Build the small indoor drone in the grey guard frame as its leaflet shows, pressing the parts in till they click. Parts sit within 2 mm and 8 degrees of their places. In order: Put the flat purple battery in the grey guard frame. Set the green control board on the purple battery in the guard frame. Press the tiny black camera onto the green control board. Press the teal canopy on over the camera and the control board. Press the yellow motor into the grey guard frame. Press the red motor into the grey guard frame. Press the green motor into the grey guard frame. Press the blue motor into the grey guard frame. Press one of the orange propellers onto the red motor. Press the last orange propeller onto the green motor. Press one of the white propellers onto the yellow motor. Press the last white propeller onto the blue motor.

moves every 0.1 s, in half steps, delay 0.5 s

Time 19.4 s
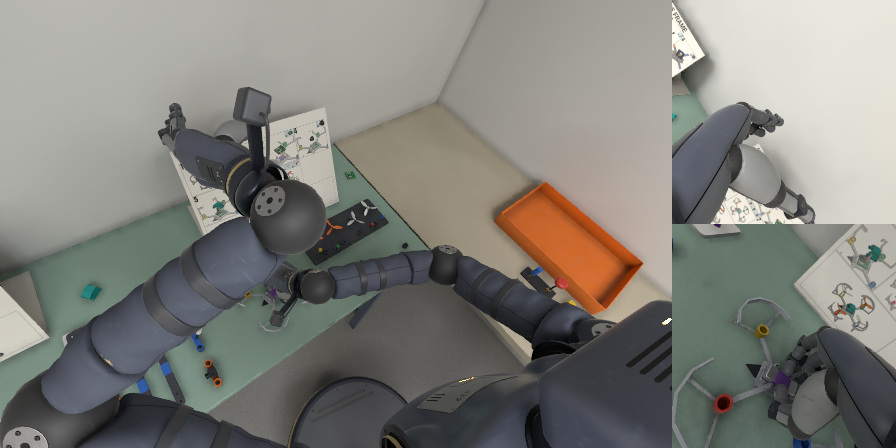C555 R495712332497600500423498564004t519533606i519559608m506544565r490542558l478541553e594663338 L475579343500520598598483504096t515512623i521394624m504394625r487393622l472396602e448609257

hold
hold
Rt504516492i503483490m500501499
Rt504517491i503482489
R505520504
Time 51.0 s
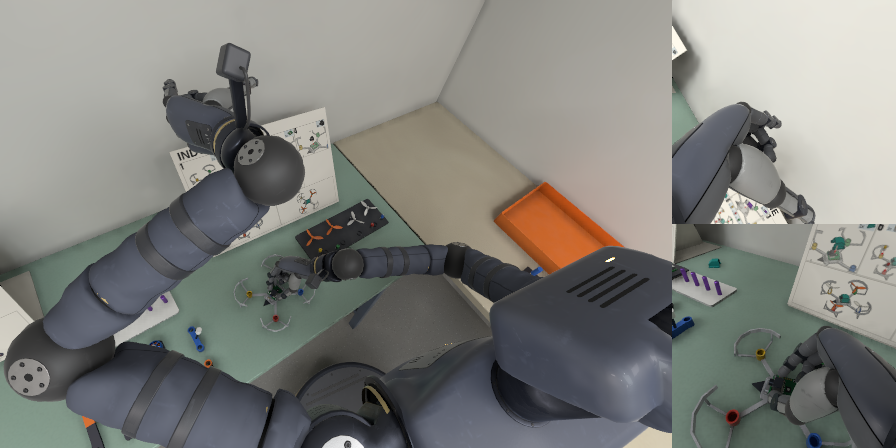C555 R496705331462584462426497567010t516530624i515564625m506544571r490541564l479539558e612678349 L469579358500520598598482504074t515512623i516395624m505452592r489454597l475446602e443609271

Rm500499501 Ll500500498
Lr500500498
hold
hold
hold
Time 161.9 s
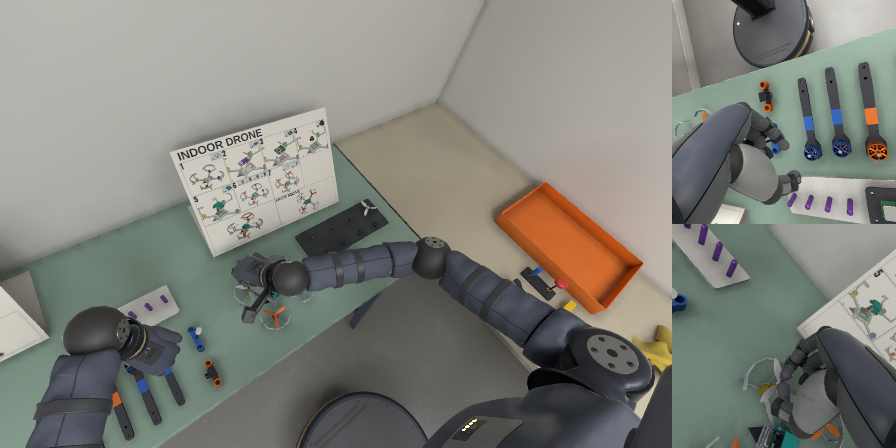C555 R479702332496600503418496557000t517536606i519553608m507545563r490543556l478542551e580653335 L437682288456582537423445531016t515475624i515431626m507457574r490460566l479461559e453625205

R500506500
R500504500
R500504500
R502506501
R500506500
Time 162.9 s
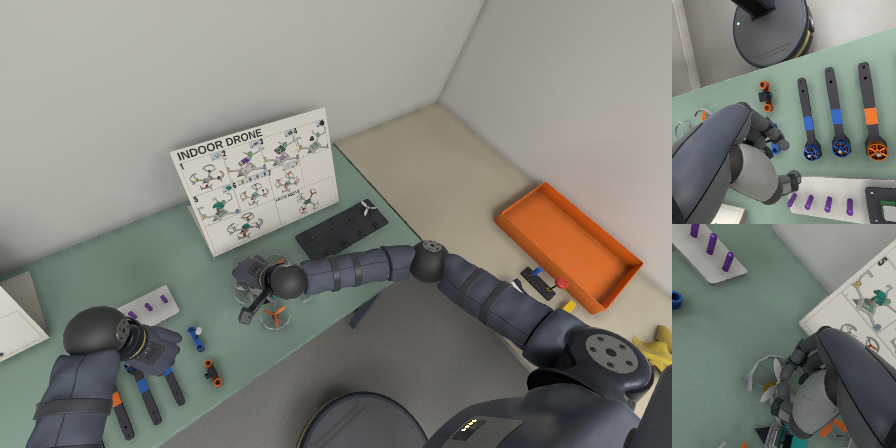C555 R479706332497600501421496561000t517536606i519553608m507545563r490543556l478542551e580655334 L437682288456582537423445531016t515475624i515431626m507457574r490460566l479461559e453625205

Rt500498500i500502500
Rt500497500i500503500
Rt500496500i499507500m500500501r500499501l500500501
Rt500499500i499506500m500499505r500498504l500498504
Rm500498507l501497504
Rm500498508r500498506l500499504
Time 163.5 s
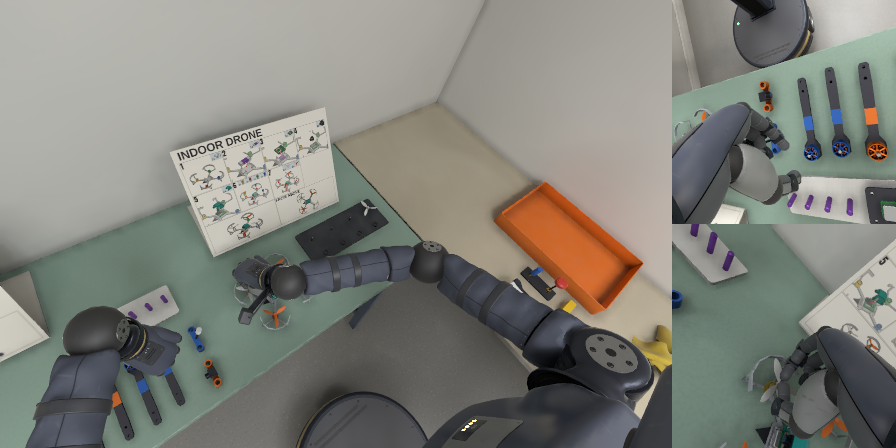C555 R479706332497600501421496561000t517536606i519553608m507545563r490543556l478542551e579655333 L437682288456582537423445531016t515475624i515431626m507457574r490460566l479461559e453625205

R502496501m500500506r500500504l501500502
R502490501m500500505r500500503l500500502
R500488500m500500502r500500502
Rm500500502r500500502l500500502
Rr500500502
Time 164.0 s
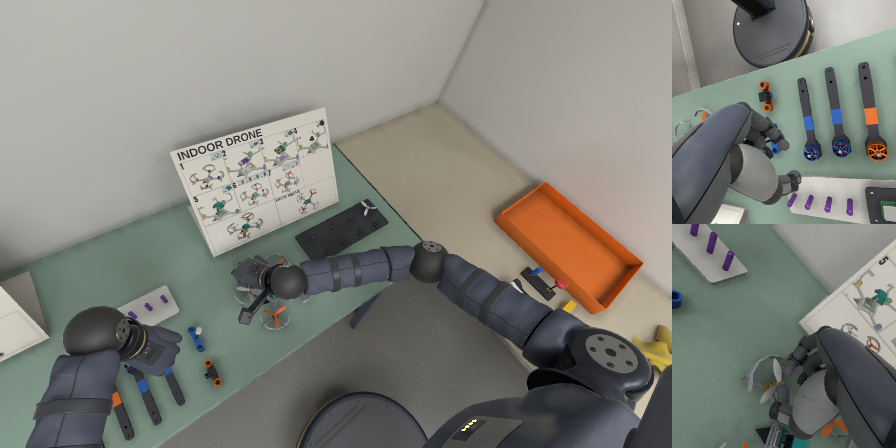C555 R479706332497600501421496561004t517533606i518560608m507544567r490541559l478540554e579655333 L437682288456582537423445531016t515475624i515431626m507457574r490460566l479461559e453625205

Rr500500502l501500502
hold
R501500498t500505500i500495500l501499502
R503502497
Rt500504500i500495500l500500501
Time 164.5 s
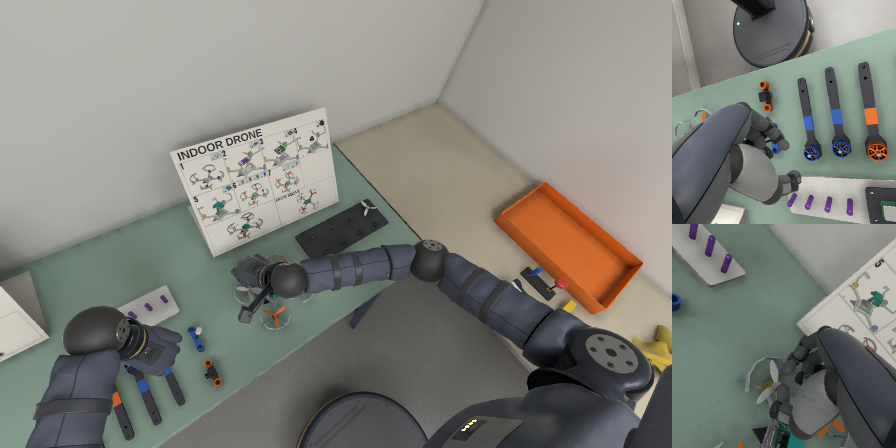C555 R479704332497600501421496561004t517533606i518561608m507543573r490541564l478539557e579654334 L437682288456582537423445531016t515475624i515431626m507457574r490460566l479461559e453625205

Ri501495500
Rt500501500i501495499
Rt500501500
R502502501t500503500
R502506501t500504500i500499500
R500510500t500504500i500499500
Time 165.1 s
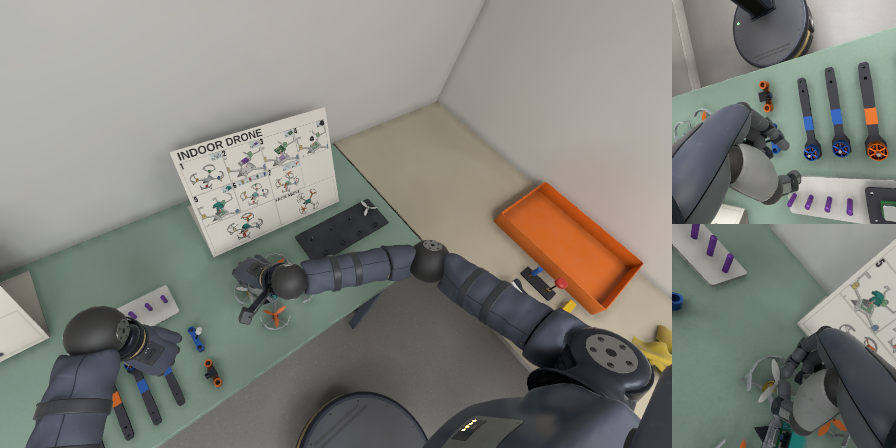C555 R479705331497600501421496561000t517538606i519556608m507543574r490541566l479539560e580655334 L437682288456582537423445531016t515475624i515431626m507457574r490460566l479461559e453625205

R500510500t500501499i500498499m500500499l500500499
R501512498t501503498i501496498m500500498r500500498l500500498
R500516500t501505496i501493496m500500497r500500497l501500497
R500518500t502507496i502492496m500500497e498500499
R501522498m500500497r500500497l501501497
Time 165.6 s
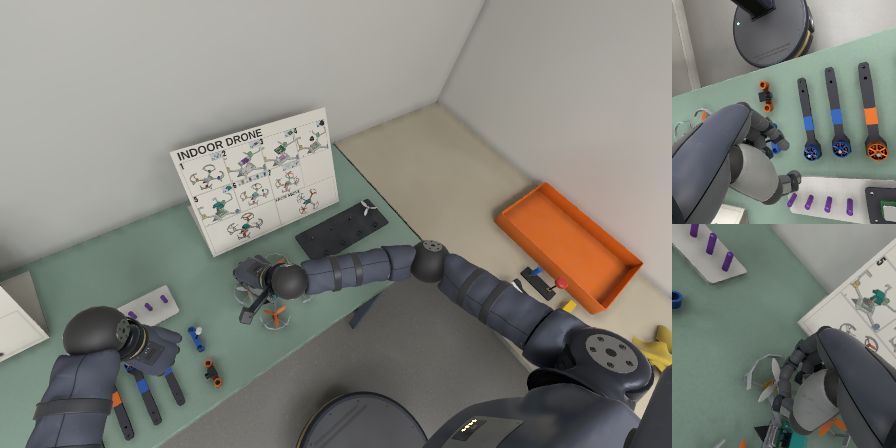C555 R479706332497600501421496561000t517540607i519552608m507543574r490541566l479539560e580655334 L437682288456582537423445531016t515475624i515431626m507457574r490460566l479461559e453625205

R503524500m500500497r500500497
R502528501m500500497l500500498
Rm500500497r500500497l500500498
R503528500m500500497l500500498
Rm500500497r500501497l500501498
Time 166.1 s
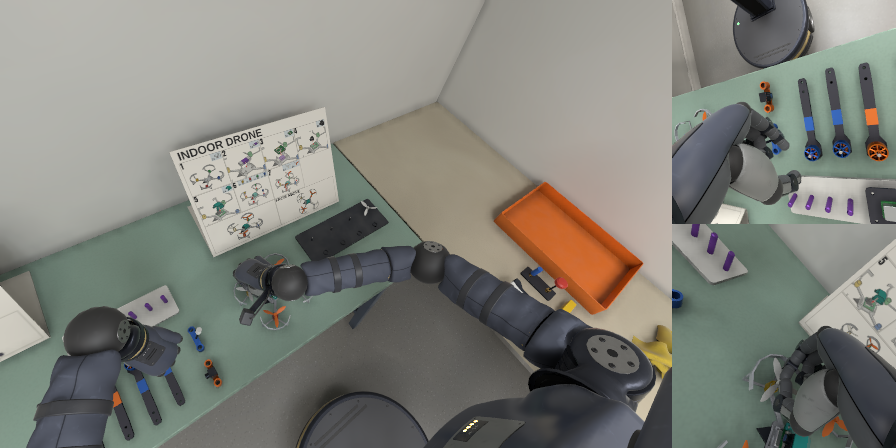C555 R479706331496600502421495561000t517540605i519551606m507543571r490540563l479539556e580655333 L437682288456582537423445531016t515475624i515431626m507457574r490460566l479461559e453625205

Rm500500497l500501498
Rr499501498
R503518500t502506499i501495499r499500500
R503502500t501501500i500501500m500500502r500499502l501499502
R501480498t501495502i499508502m499500508r500499506l501498506
R500452500502500501500t500492502i498510502m499500509l500499505
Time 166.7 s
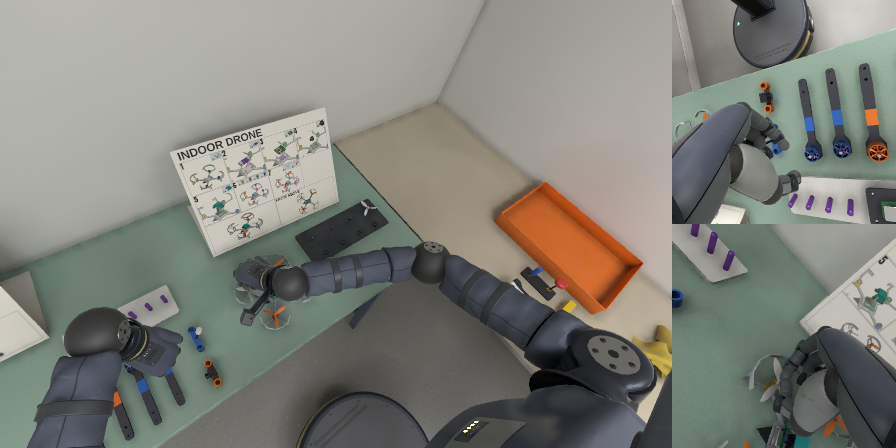C555 R479707332495600502421495561000t517540604i520551606m507544566r491541558l479540553e580655333 L438682288456582537423445531016t515475624i515431626m507457574r490460566l479461559e453625205

R509438505508502509500
R525452516516508519500m500500502r500500502l500500502e532490527
R541472529520510525500t500499500m500500502r500500502
R551482538521512528500r500500502l500500502
R559488545519514527500r500500502
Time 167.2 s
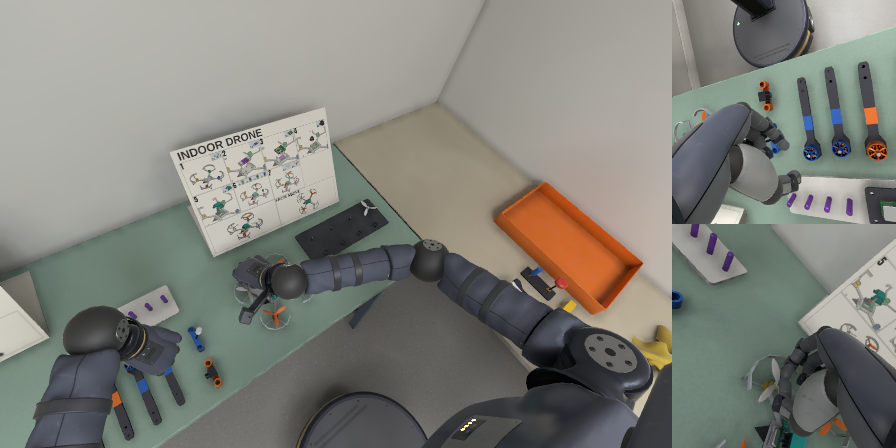C555 R479704331496600501421496561000t518538605i519555607m506543569r490540561l479539555e580654334 L437683288456582537423445531016t515475624i515431626m507457574r490460566l479461559e453625205

R564490549519514527500
R570492554516514527500e585520520
R576494562514516527500e591516517
R579496567512518526500e593514511
R582498570509518523500e591508507
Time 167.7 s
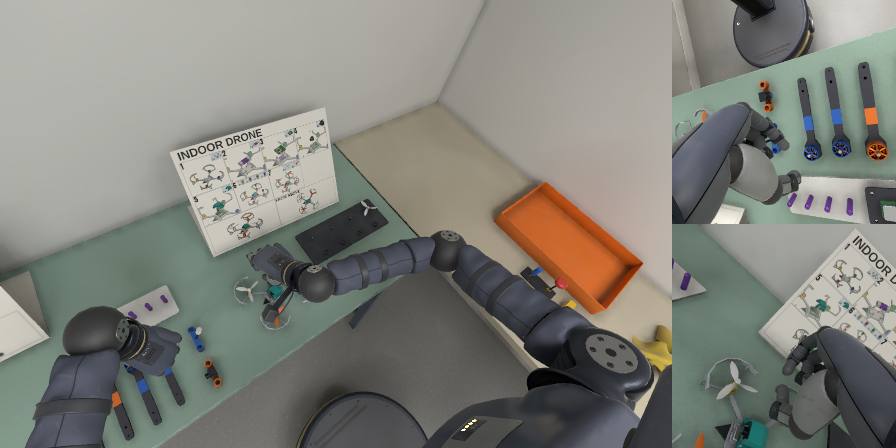C555 R488694339477596518430471565004t517533607i518561608m506543574r490540565l478539559e591654341 L437682288456582537423445531016t515475624i515431626m507457574r490460566l479461559e453625205

R582500570503516518500e588502504
R579500570500516513500e581494503
R579502570494516508500e574486503
R578502572490516502500e568478503
R578504572487518497500e560472504
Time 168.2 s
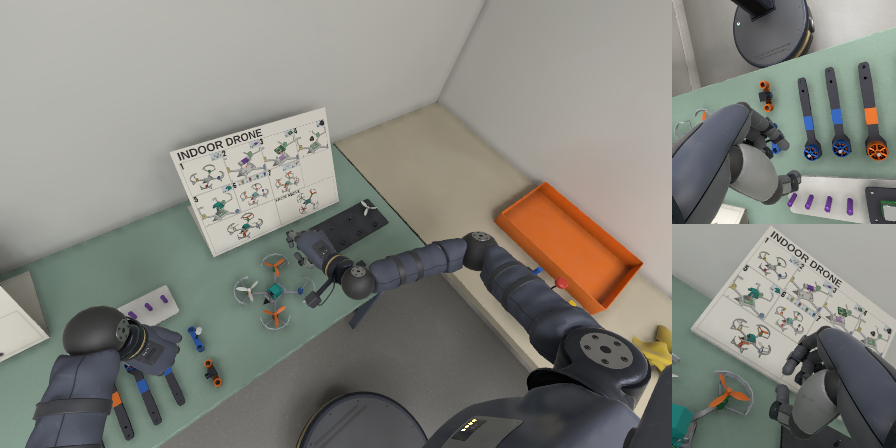C555 R507691356459584535450447568004t517533607i518561608m506543574r490540566l478539559e614659346 L437682288456582537423445531016t515475624i515431626m507457574r490460566l479461559e453625205

R578502572484518494500e551466504
R575504572481518489500e544462506
R572506569477518483500e533462507
R568508565476516479500e523464507
R560512562475516476500e509468508
